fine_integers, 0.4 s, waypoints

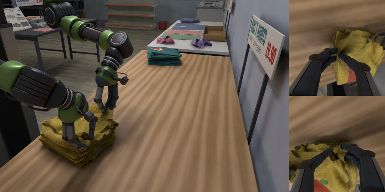R 535 -60 90, 9 15 -98, -4 -99 -16, 26, tips 0 -22 145, 12 21 146, -12 21 146. L 494 87 114, 5 -20 -98, -6 -98 20, 0, tips 0 13 146, 12 -5 148, -12 -5 147. Base. Camera 965 -415 504, -47 76 -45, 85 53 0
53501,-6001,9030,-29827,761,-1367,2583,0,-2203,14513,1151,2074,14631,-1152,2105,14638,49390,8733,11437,29359,-747,799,48,0,1268,14604,1151,-457,14765,-1152,-523,14678,0,0,0

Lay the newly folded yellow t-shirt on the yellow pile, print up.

53500,-4845,9418,-28061,732,-918,488,0,-1041,14238,1151,1119,14380,-1152,1143,14379,49395,8731,11436,29354,-742,798,0,0,-2332,12305,1151,2439,12984,-1151,2148,13101,3,-10,-1
